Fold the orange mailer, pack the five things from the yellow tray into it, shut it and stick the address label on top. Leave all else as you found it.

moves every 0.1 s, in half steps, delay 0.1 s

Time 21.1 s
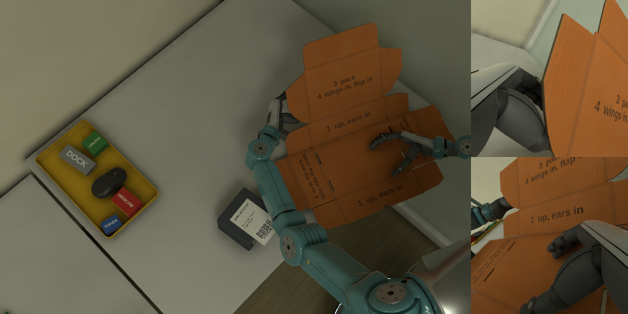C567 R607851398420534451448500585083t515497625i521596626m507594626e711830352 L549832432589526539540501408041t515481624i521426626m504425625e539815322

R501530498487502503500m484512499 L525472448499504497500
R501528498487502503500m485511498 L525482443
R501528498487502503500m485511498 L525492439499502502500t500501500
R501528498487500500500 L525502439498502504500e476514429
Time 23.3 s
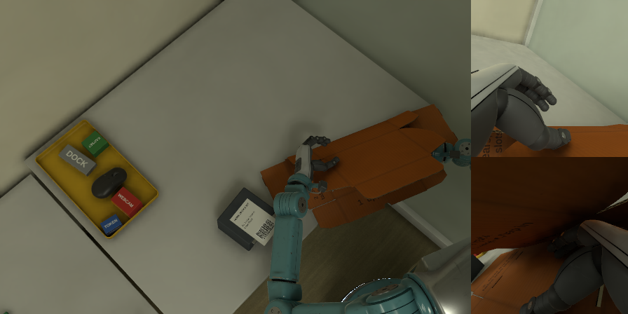C567 R607852398416523451449499586085t515497625i521596626m504597625e708833349 L563833400583539540541505409043t514483625i521426626m504425625e530823287

L449474577497502487500
L450488580496500495500t499500499
L451496578494500499500
L455508569494500504500t500499499
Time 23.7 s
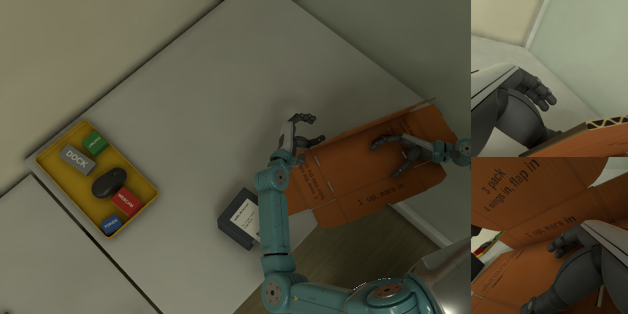C567 R607852398416523451449499586085t515497625i521596626m504597625e708833349 L553829416586535537540501408043t513484625i521426626m504425625e530819304

Rm486513498 L461520559495502509500t501499500
L465534547495502513500t501498500
L464542540493502514500t502498500
L463546528493500514500
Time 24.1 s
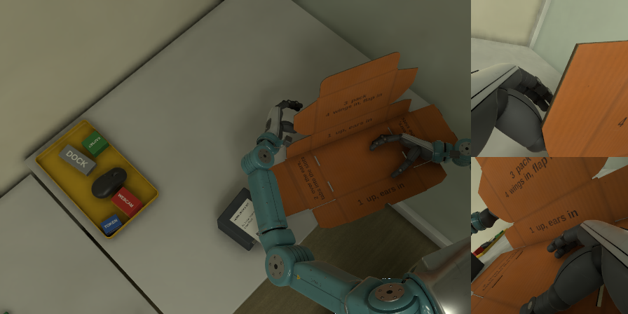C567 R607852398416523451449499586085t515497625i521596626m504597625e708833349 L545835426584543534538500407042t514482624i521426626m504425625e533813318

L460546516492496516500
L455548504494494517500t501499500
L454546494494494517500
L465536493495496511500
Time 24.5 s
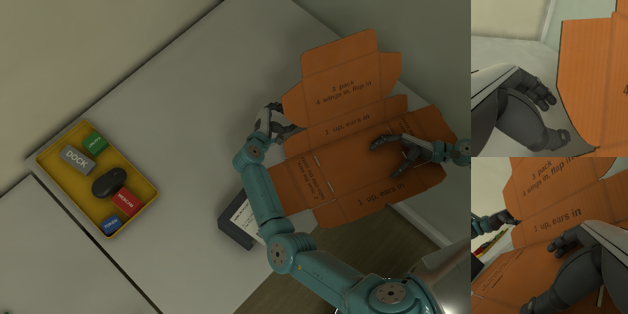C567 R607852398416523451449500586085t515497625i521596626m504597625e708833349 L536844426577554534540500408041t515481624i521426626m504425625e533810321

hold
L496506503499500502500
hold
hold
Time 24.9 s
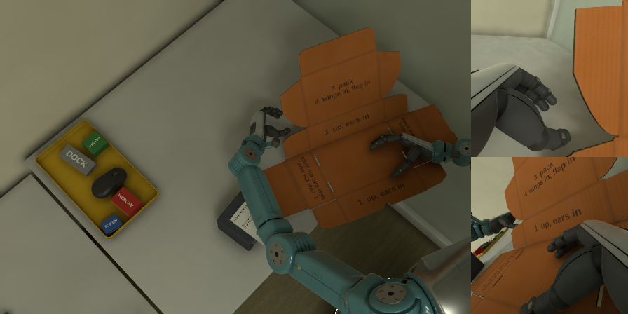C567 R607852398416523451449499586085t515497625i521596626m504597625e708833349 L534846426576556534541501409040t515481624i521426626m504425625e532810321

hold
hold
L499506506
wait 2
L498504504
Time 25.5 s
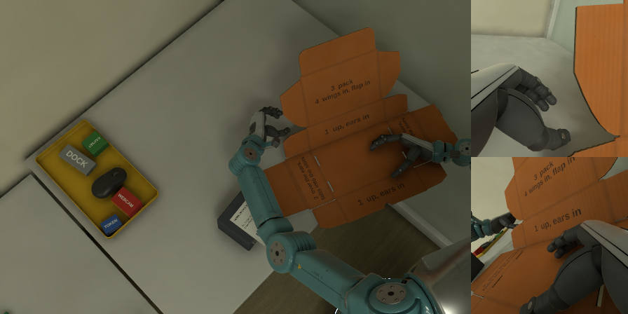C567 R607852398416523451449499586085t515497625i521596626m504597625e708833349 L534846426576556534541500409040t515481624i521426626m504425625e533810322

hold
Lt500501500i500498500m500498500
L494506495493494510500t500503500i500497500m500497500
L490510479487488525500
L497516467489492521500t500502500
L508520459495500509500
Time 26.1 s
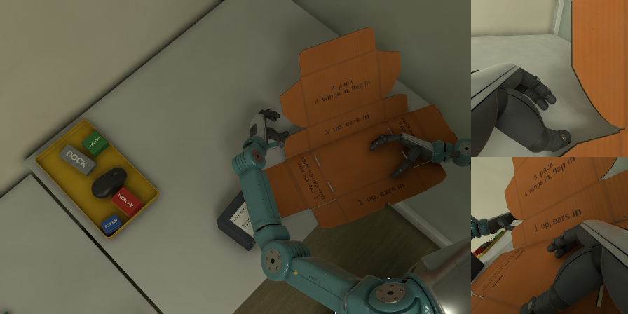C567 R607852398416523451449499586085t515497625i521596626m504597625e708833349 L533848422566567534546500411045t515483624i521423626m504423625e528812314

Rm486513499 L518512448e477514436
L527496435
L534482439499494497500
Rm486514498 L540478453498488495500
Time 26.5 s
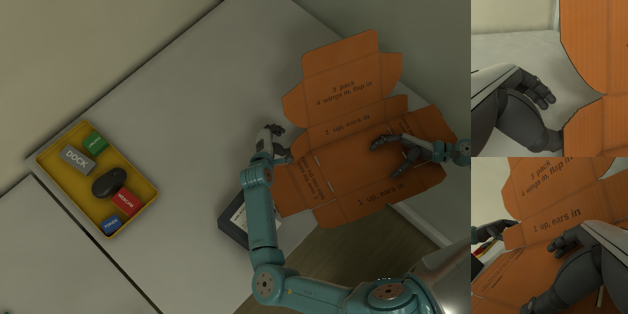C567 R607852398416523451449499586085t515497625i521596626m504597626e708833349 L538848409565567534547500412045t515483624i521423626m504422625e523814299

L541484472496482482500
L542494484489476465500
L544502498486476457500
L545508512488478458500t501502500
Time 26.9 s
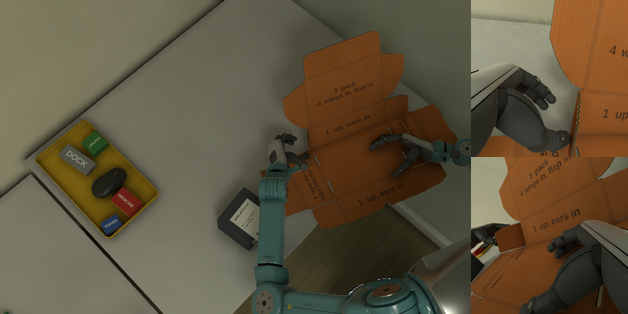C567 R607852398416523451449499586085t515497625i521596626m504597626e708833349 L547845404572556542558484420045t514483624i521423626m504422625e525819292

L542512537490488463500
L532514557491498469500
L518510548495502479500t502501501
hold
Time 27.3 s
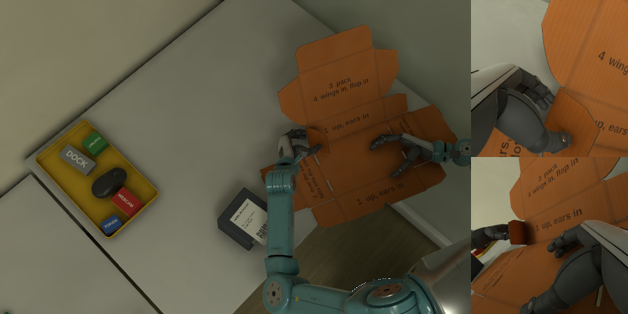C567 R607852398416523451450499586085t515497625i521596626m504598626e708833348 L555846413581541542556466425047t515485624i521422626m504422625e531821301

Lt502499501
L498504504500500500500t501499500
hold
hold
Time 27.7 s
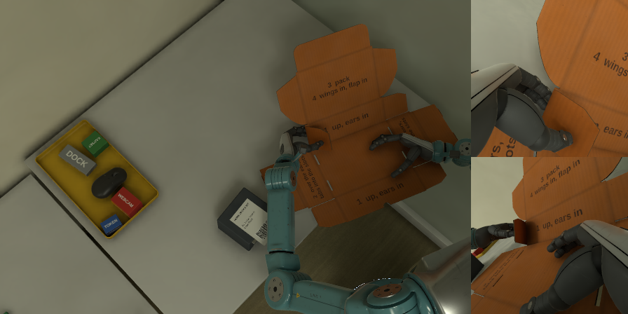C567 R607852398416523451450499586085t515497625i521596626m504598626e708833349 L555846413581540542556466424047t516485625i521422626m504422625e532821301

L511508517498508490500t500497500i500502500m500502500
L522512532498514479500t499492500i500508500m500507500
L522514536497514476500t499487500i500513500m500512500
Rm486512498 L518514532498512479500t500498500i500513500m500512500
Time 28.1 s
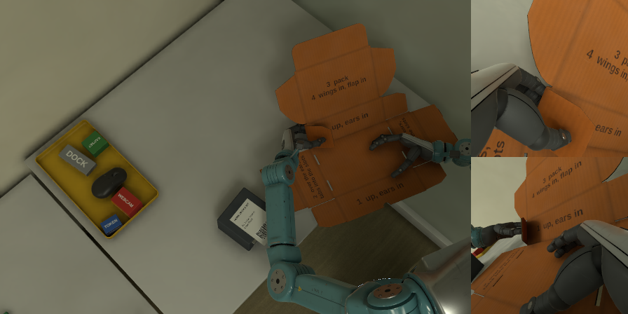C567 R607852398416524451450499586085t515497625i521596626m504598626e708833349 L559847417589530535545459421034t515479625i521429626m504429625e535820309

L515512523t500503500i500504500m500512500
Rm486511498 L511508514498502495500t501495499i500502499m500498500
L504506509t501488498i500503498m500497499
L500506504t501491498i500502499m500495499
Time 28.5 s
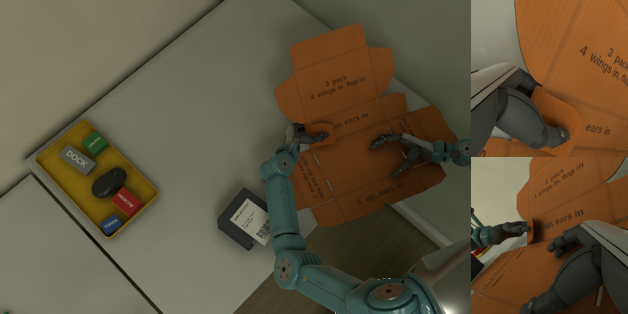C567 R607852398416524451450499586085t515497625i521596626m504598626e708833349 L562848420592525532540456420025t515475624i521436625m504434625e538820313

L499504502t500492498i500505499m500501499
L501502498i500505499
Rm486510498 L502500496i500506499
L502500496t500495500i500505499m500502500
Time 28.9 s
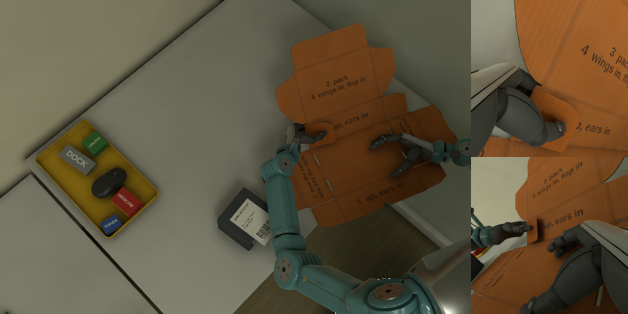C567 R607852398416523451450499586085t515497625i521596626m504598626e708833349 L562848419591525532540456420017t515469623i521439624m504435624e537820312

Lt500494499i500505499m500502500
L500502500t500493499i499506499m500503500
Lt501493498i499507498m500504499
Rm486509498
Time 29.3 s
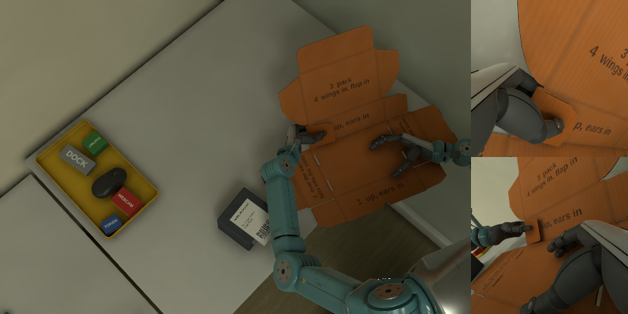C567 R607852398416524451450499586085t515497625i521596626m504598625e708833349 L562847419591525532540456420009t515464623i521442624m504438624e537820312

Lt501495499i500507498m500503500
Lt500495499
Rt500502500i500498500m493503499 Lt500496499i500505498
R497528505t500507500i500493500m498494500 L495506509496500498500t500498499i500501499m500499499
R494528508t500511500i500489500m499488500 L492506512495500497500t500500499i500499500
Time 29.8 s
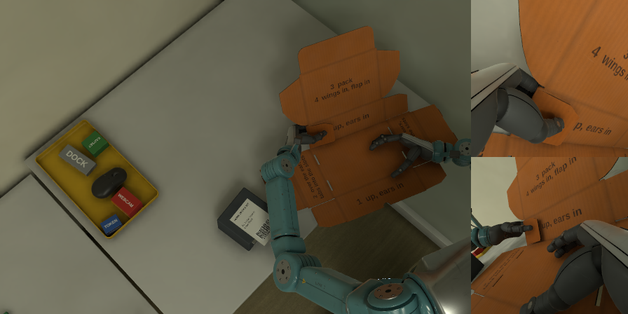C567 R607852398416524451450500586083t515498625i521595626m505598625e708833349 L562847419591525532540455420007t516465623i521443624m504441624e537820312

R494526508t500510500i500490500m498488501 L480502503495494504500t500501500i500498500m500497500
R495522504t500510499i500490499m496488500 L467498490498484512500t500502500i499498500m500497501
R496522503t500510500i500489500m495488500 L458494476500480518500t500502500i499497500m500496500
R496522503t500510500i500495500m495489500 L456490473501480521500t500506500i500492500m500494500
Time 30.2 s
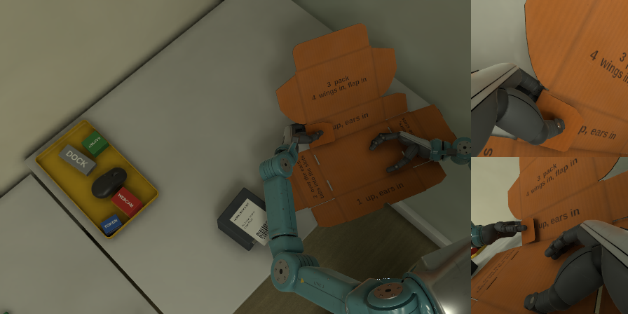C567 R606853400416525453451502587059t515511624i521582625m509588626e707832351 L557847418587531538548456424013t516467623i520439625m504438624e533820307

R497522501t500503500i500495500m495488500 L455488474504492522500t500515501i500485500m500488501
R498518499497492501500t500502500i500497500m495489500 L456488475508506529500t500517501i501482500m500488502
R501492498512476504500m495499500 L456486477514520543500t500511501i501488500e461474475
R503466495529462506500t501512498i500492499m496496499 L461482471519528555500i500497500e457470469
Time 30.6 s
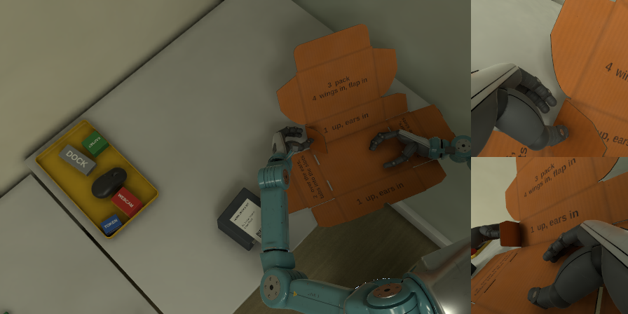C567 R606853402417526451449500586047t515517625i521575625m508583626e705832353 L547845412579546542558470424043t516482624i521422625m504426625e526817300

R494452495545458505500t502525494i499484496m498491497 L478480433520526540500m500498500e458476433
R487458495555462502500t503533490i499479494m500488497 L502482391518522514500i500502501
R479470493559466499500t499491501i500507501m500496500 L523490372514520498500
R475478496559466499500t498480505 L538494373514516494500
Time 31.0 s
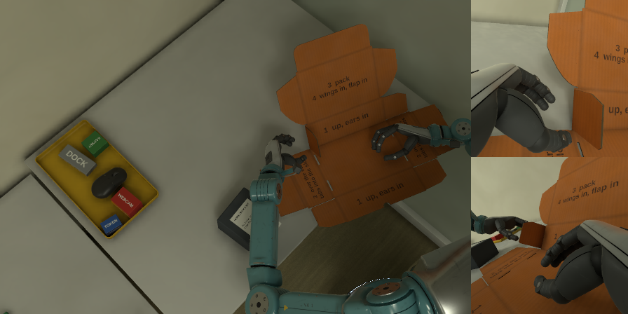C567 R605845400432544442428473564007t517543618i520557621m505572623e701829361 L544842395573558536547494412046t515484624i521422625m504423625e518812280

R472480497561466500500 L552496378514510489500
R471484496560470497500 L560500383515506483500
R468490497553478489500 L563502386515504480500
R467496499547484479500 L562502393515502480500
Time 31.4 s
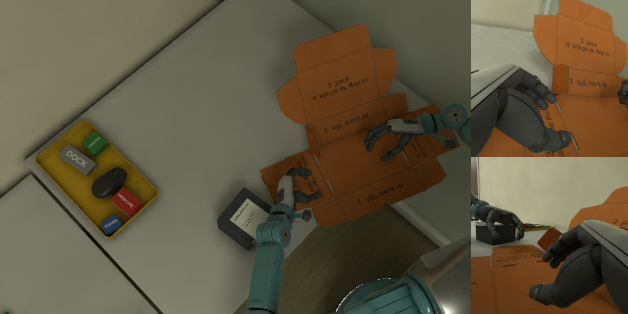C567 R599842400446569453416454529040t515519625i521574625m505574625e696825369 L555840369580548536541501409046t516484624i521422626m504423625e517805257

R456504502541496465500 L564506393516502481500
R443514506538508452500 L563510391519502481500
R439520509539516446500 L565526405523504481500
R444524509539518446500 L571546428530508482500
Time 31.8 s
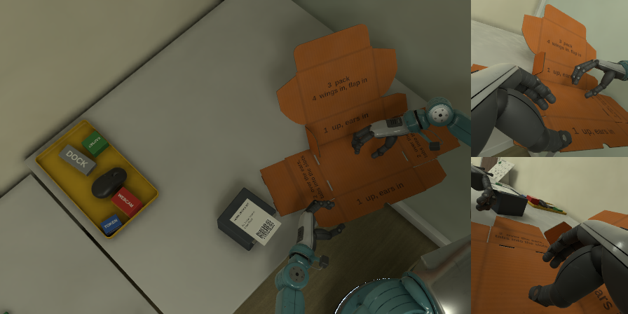C567 R590845401470593476405474516040t515519625i521574625m505574625e687818378 L569841346586532541540508409046t516484624i521422626m504423625e545815234

R460530508532516456500 L578564457532510482500
R477532506524512467500 L583572480532510482500
R492534503515506480500 L581570508525510486500e573552555
R497534501506502492500 L573564533517508493500e543546565
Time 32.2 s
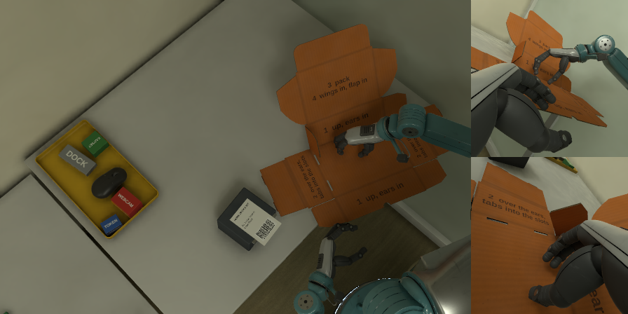C567 R583852403498600499403499523041t515519625i521574625m505574625e675814380 L586854339591511540537523410046t515484624i521422626m504423625e571827239

R500524500 L565558549511506497500e525542569
L562554554508504497500e523536573
R503520499t501502499 L555546560505504498500
L547534562503504499500
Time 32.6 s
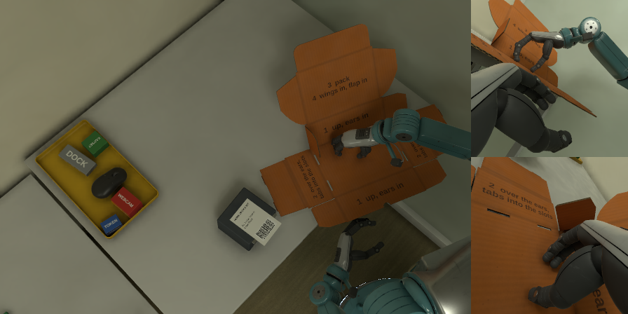C567 R583853404500600500403500523042t515517625i521574625m505574625e675814380 L600865349593504538535530411046t515484624i521422626m504423625e577835255

Rt501503500 L532524564
Rt501502500 L518516566
Rt501507500i500497500m500499500 L509508548
Rt501513498i500493499m500497499
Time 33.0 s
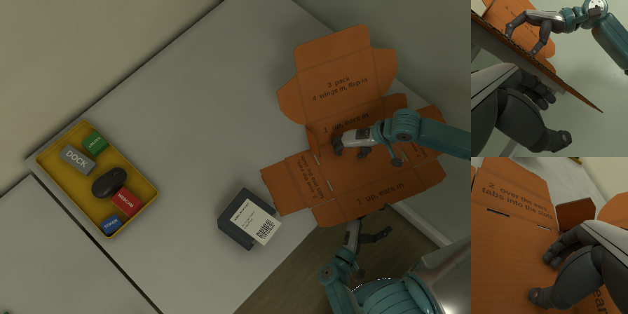C567 R583853404500600500403500523042t515517624i521574625m505574625e675814380 L607870362593503536534531411046t515484624i521422626m504423625e579838267

Rt502518497i500491498m500495499
Rt502516498i500491499
Rt501511499i500497500m500499500
Rt501504500i500503501m500501501
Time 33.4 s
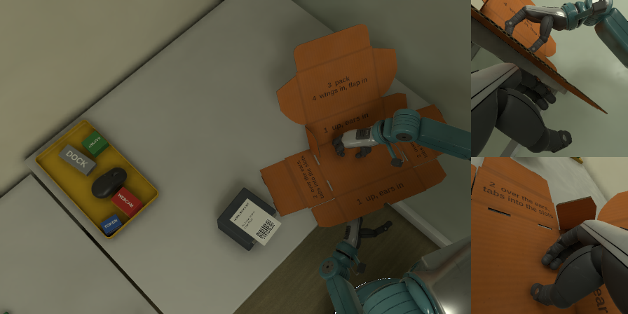C567 R583853404501600500403500523027t515525623i521566624m505570624e675814380 L607870363593504536533531411046t516484624i521422626m504423625e579838267

Rt500500501i500505501m500502501
Rt500497501i500506501m500503501 L498498499
Rt500496501i500506501
Rt500496501
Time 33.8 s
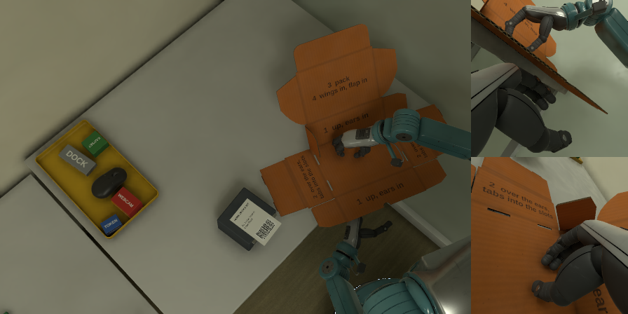C567 R583853404500600500403500523028t515526623i521568624m505571625e675814380 L607869363593504536534531411046t516484624i521422626m504423625e579838267

Rt500495501i500504501
Ri500504501m500502501
R503520499t500495501i500504501
R503524499
R505526498t500495501
R505526498i500504501
Rm500502500
Rt500495501
hold
L497492501504498502500
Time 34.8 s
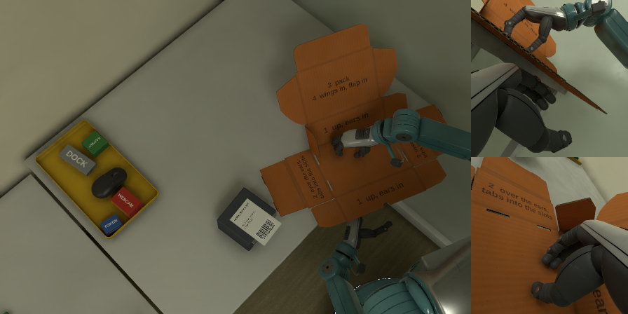C567 R582853404499600500403499523032t515525623i521570625m505573625e675814380 L607869362593504536534531411046t516484624i521422626m504423625e579838267

L496468498508498511500
L494448495514498521500e482492461
L488442492521496533500e475490456
L483440494524496541500
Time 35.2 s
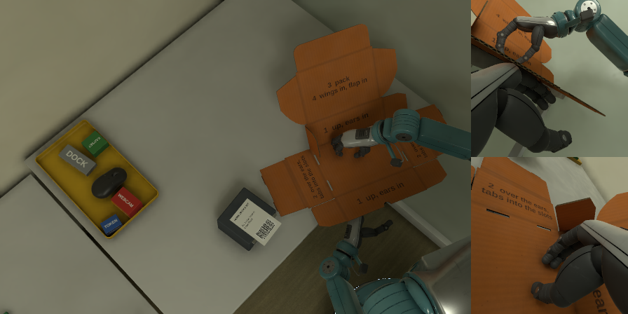C567 R582853404499600500403499523032t515525623i521569625m505573625e675814380 L606862362592512538531541414046t515484624i520423626m504423625e576837260

L478438504519498546500
L471436521511502544500
L464440535500508540500m501495500
L457450548489510535500m501494500
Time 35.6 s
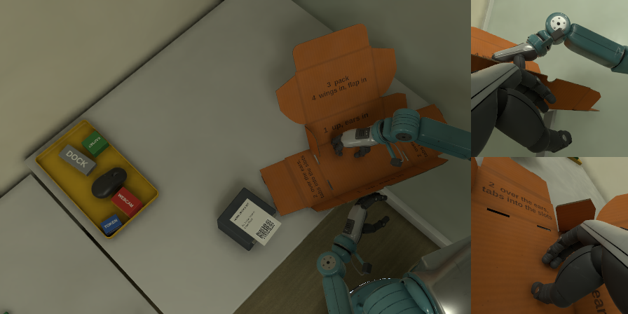C567 R582853404499600500403499523033t515524623i521570625m505574625e675814380 L601851363584536540515556419044t516484624i521423626m504426625e563835257

L453468557485510528500
L451484560484510526500m500495500
L453496557485508524500
L455504549485506520500m499496501
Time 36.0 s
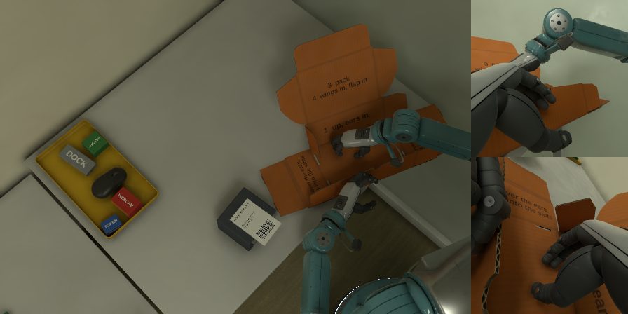C567 R582853404499600501403499523033t515524623i521570625m505574625e675814380 L592845373577556529496550413046t515484624i521423626m505423625e542831271

L459514540486504518500
L467518530488504514500
L480514517
Lm498498500
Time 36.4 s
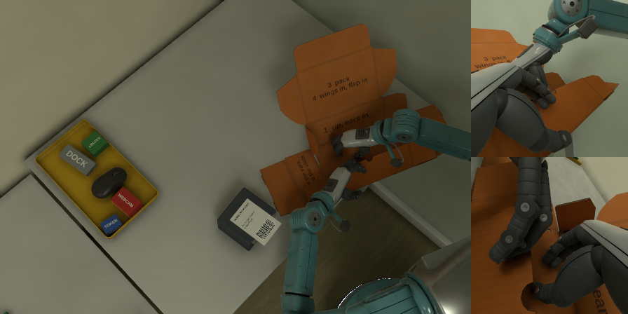C567 R582853404499600501403499523033t515525623i521571625m505574625e675814379 L585847379572566521487542410047t515484624i521423626m506422625e536828278

hold
L499508497502496496500
L523500473508492484500m497498501
L546498450514488473500m497499501
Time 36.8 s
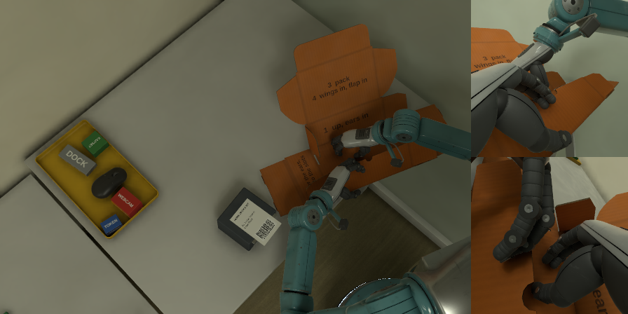C567 R582853404499600501403499523033t515524623i521570625m505574625e675814380 L586846378573564523489545411047t515484624i521423626m505421625e539829274

L554504438513486471500m498501500
L541512438504482471500
L512516441485476472500
L484518444470476475500m500501500e495470423
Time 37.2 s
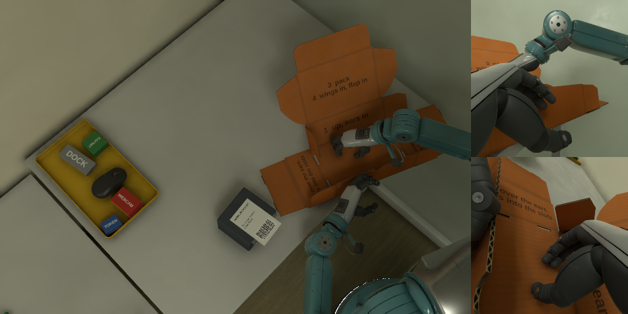C567 R582853404499600500403499523033t515524623i521570625m505574625e675814380 L596846366581546536510550414047t515484624i521423626m502421626e552831256

L458520447466478478500m501501500e472460432
L453520456473482482500e478464446
L472512476485490490500m501501500
L491506495m501501500
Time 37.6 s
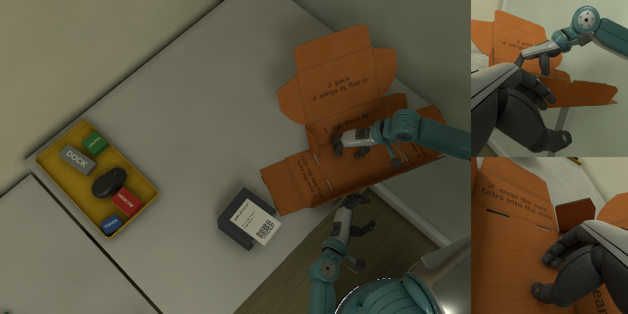C567 R582853404499600500403499523033t515524623i521570625m505574625e675814380 L588849355582543539529529409046t515484624i521423626m503422626e547824245

hold
hold
hold
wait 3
L450498497484498510500e426460504
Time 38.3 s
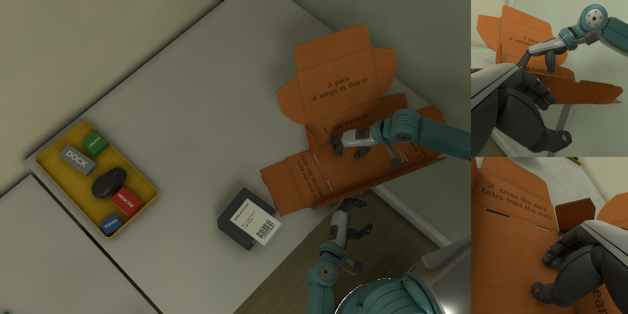C567 R582853404499600500403499523033t515524623i521570625m505574625e675814380 L588850355582543539529528409046t515484624i521423626m504423626e547824245

L399494491468494519500e387428500
L389490488462480508500e437442483
L408492491462464487500m500499500e508484466
L429494520478466477500
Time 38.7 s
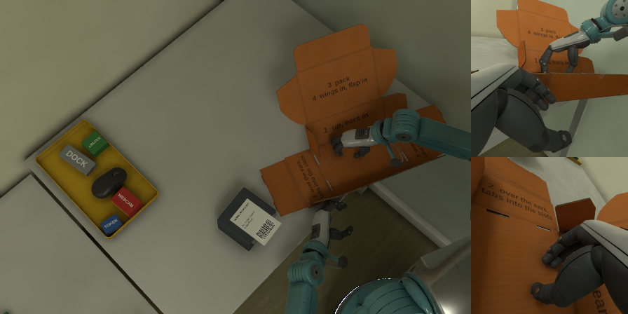C567 R582853404499600500403499523033t515524623i521570625m505574625e675814380 L570849353575555536537510408046t515484624i521423626m504423625e534814242

L447496554496480478500
L470498572504496488500
L489500569500506500500
L513500554495516509500
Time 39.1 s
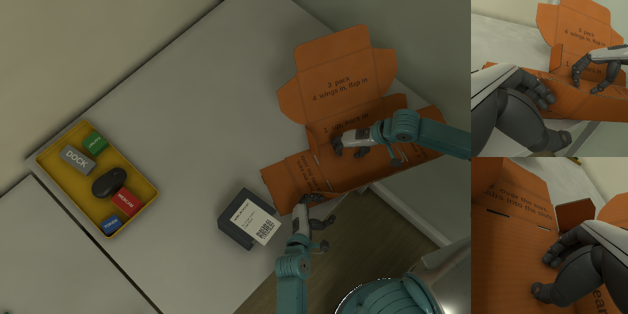C567 R582853404499600501403499523033t515524623i521571625m505574625e675815380 L560847364577549541547500412045t516484624i521424626m504423625e533819252

L533498537492524516500i500498500
L543498518492524516500i500498500
L545500505495518513500i500498500
L542502501498510508500
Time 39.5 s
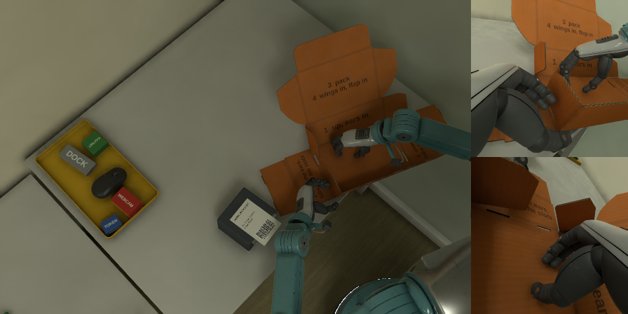C567 R582853404499600500403499523033t515524623i521570625m505574625e675815380 L567847369577558527533500406046t515484624i521422626m504422625e531822262

L536502500498504504500
L521500502
Li500501500
hold
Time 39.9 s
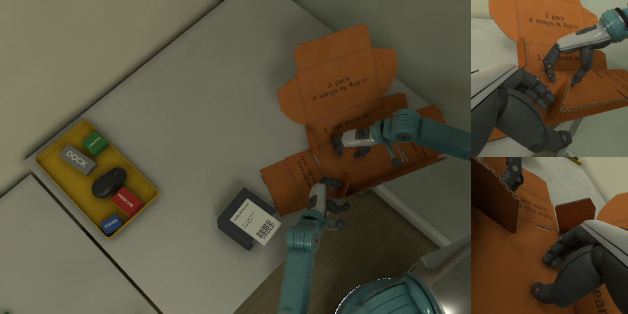C567 R582853404499600501403499523033t515524623i521570625m505574625e675815380 L573847369576560524531500405047t515484624i521421626m504422625e533824263

hold
L513502505t500497500m500504500
L528502507499500502500t500491500m500509500
L531500509t500488500m500512500
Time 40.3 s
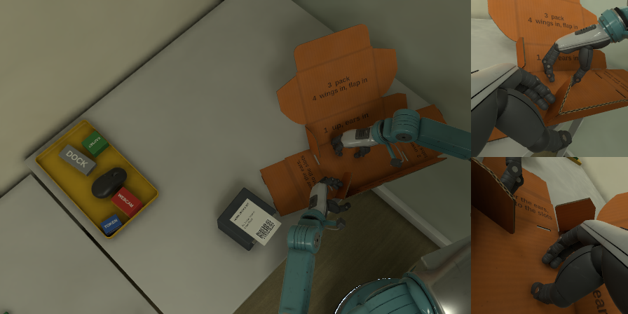C567 R582853404499600501403499523033t515524623i521570625m505574625e675815380 L575847370576560524530500405044t516483624i521422626m504424626e535825264

L529500510499500502500t500489500m500499500
L523502507t500490500
L517502506t500501500i500502500m500503499
L508502506t500500499i500506499m500510498
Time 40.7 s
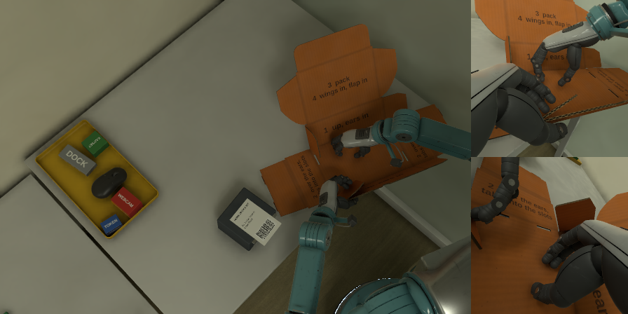C567 R582853404499600500403499523033t515524623i521570625m505574625e675815380 L581847371575561524531500405031t516470624i521422626m504426626e539828265

Lt500500498
L499502506t500497499m500505500
L496502507m500502500
L496502507
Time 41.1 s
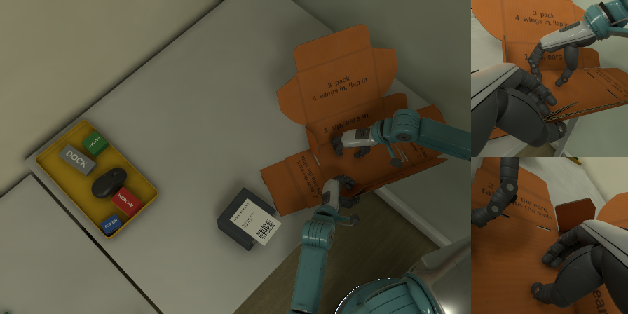C567 R582853404499600500403499523033t515524623i521570625m505574625e675815380 L581847372575561524531500405023t516470623i521428625m504435625e539828267

L496502507i500501500m500502500
Lt500498500i500502500
hold
Lt500497499i500502500m500502499
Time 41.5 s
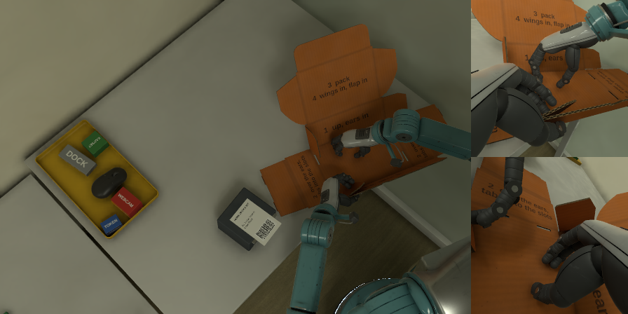C567 R582853404499600500403499523033t515524623i521570625m505574625e675815380 L581847373575561524531500405021t516469623i521429625m504436625e539829267

Lt500496499i500502500
R505520498t500500501i500499500m500496500 L501502503499502502500m500503499
R508488497497504501500t501505500i500496500m500494500 L501500503496502507500m500502500
R512450495494512504500t501510499i500492499m500493499 L501500503494500512500
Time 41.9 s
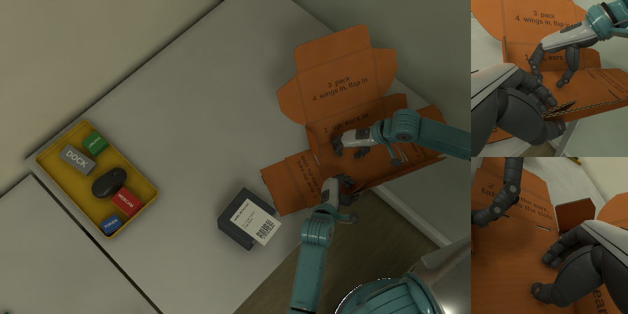C567 R583853404500600500403500524032t515525624i521571625m505572625e675815380 L581847373575562523530500405018t516467623i521431625m504437624e539829268

R527416482486528513500t501513497i500490498m500495499 L502498501494500515500i500501500m500502500
R547412466477544519500t501512497i500492498m500495499 L503498499494500515500
R549442462477544519500t499495501i500503501m500502501 L504498502496500512500t500498500
R529476479t499490503i500507502m499502501 L502498501497500505500t500498500i500501500m500503499
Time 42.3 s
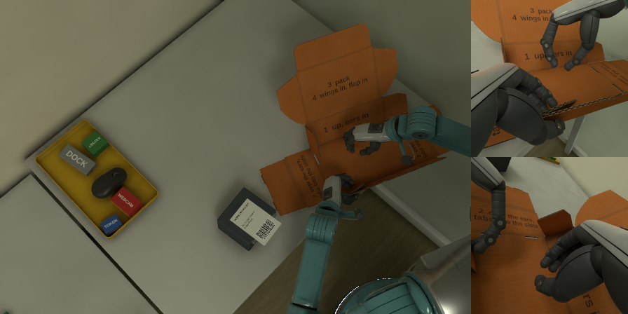C567 R589837398488599490411494546010t516538621i521560623m505565624e684818378 L581847373567571521530499405016t516467623i521432625m504438625e539830271

R507498495496506503500
Lt500497500i500501500
hold
R500500500500500500500t500499500 L500500500i500501500
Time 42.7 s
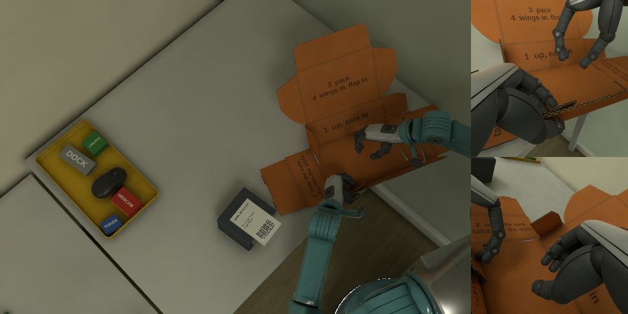C567 R591836397485598488415493552025t515527624i521567625m504567625e685819377 L581847373567572520530499405014t515466623i521433624m504439625e539830271

R507496495496506503500 L500500500498500504500t500497499i500501500m500503499
R518494487492516507500 L501500498498500508500
R525492482489522508500 L503498499496500512500t500497499i500501500
R524490479488522510500 L503498499495500513500
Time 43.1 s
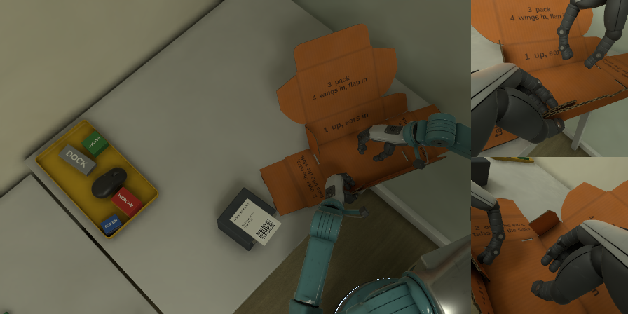C567 R594835394479597485420493560026t515527624i521567625m504567625e688821375 L581847373563575519530499405013t515465623i521434624m504439625e540830272

R537490467484532514500 L502498501495500511500
R559492452477546519500
R565492448472556524500
R556496457468562526500 Lt501497499i500501500m500504499
